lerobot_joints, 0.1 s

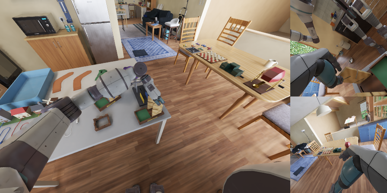R joints -14 55 86 138 71 -99 90, 338 -593 608, 73 31 -61, 36 -93 -5, 119, tips 21 -14 152, 30 130 154, 6 130 155. L joints 68 23 -67 94 104 -80 -104, 549 -132 201, 12 -44 -89, 93 37 -6, 18, tips 22 -39 153, 30 -77 155, 5 -78 154. Torso joints 554. Base. Head -4 48. Camera 126 -6 732, 66 -5 -75, -8 -100 0
{"right_j1.pos": -14.2, "right_j2.pos": 55.4, "right_j3.pos": 85.6, "right_j4.pos": 137.8, "right_j5.pos": 70.9, "right_j6.pos": -99.2, "right_j7.pos": 89.8, "right_grip.pos": 100, "right_thumb_x.pos": 21.3, "right_thumb_y.pos": -13.6, "right_thumb_z.pos": 151.9, "right_index_x.pos": 29.9, "right_index_y.pos": 129.6, "right_index_z.pos": 153.6, "right_middle_x.pos": 5.7, "right_middle_y.pos": 130.3, "right_middle_z.pos": 154.5, "left_j1.pos": 68.4, "left_j2.pos": 22.7, "left_j3.pos": -66.9, "left_j4.pos": 94.2, "left_j5.pos": 104.2, "left_j6.pos": -80.1, "left_j7.pos": -103.6, "left_grip.pos": 15, "left_thumb_x.pos": 21.5, "left_thumb_y.pos": -38.9, "left_thumb_z.pos": 153.1, "left_index_x.pos": 29.6, "left_index_y.pos": -77.4, "left_index_z.pos": 154.9, "left_middle_x.pos": 5.4, "left_middle_y.pos": -77.6, "left_middle_z.pos": 154.2, "t1.pos": 553.8, "forward.pos": 0.0, "left.pos": 0.0, "turn_left.pos": 0.0, "pan.pos": -4.3, "tilt.pos": 48.3}

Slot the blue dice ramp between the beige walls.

{"right_j1.pos": -14.2, "right_j2.pos": 55.4, "right_j3.pos": 85.5, "right_j4.pos": 137.9, "right_j5.pos": 70.9, "right_j6.pos": -99.2, "right_j7.pos": 89.8, "right_grip.pos": 100, "right_thumb_x.pos": 21.2, "right_thumb_y.pos": -13.5, "right_thumb_z.pos": 151.9, "right_index_x.pos": 30.0, "right_index_y.pos": 129.5, "right_index_z.pos": 153.6, "right_middle_x.pos": 5.7, "right_middle_y.pos": 130.2, "right_middle_z.pos": 154.5, "left_j1.pos": 69.8, "left_j2.pos": 23.1, "left_j3.pos": -66.4, "left_j4.pos": 94.7, "left_j5.pos": 105.0, "left_j6.pos": -79.5, "left_j7.pos": -99.9, "left_grip.pos": 15, "left_thumb_x.pos": 21.1, "left_thumb_y.pos": -38.3, "left_thumb_z.pos": 153.3, "left_index_x.pos": 29.6, "left_index_y.pos": -77.7, "left_index_z.pos": 154.5, "left_middle_x.pos": 5.4, "left_middle_y.pos": -77.7, "left_middle_z.pos": 154.1, "t1.pos": 553.9, "forward.pos": 0.0, "left.pos": 0.1, "turn_left.pos": 0.0, "pan.pos": -4.4, "tilt.pos": 48.3}
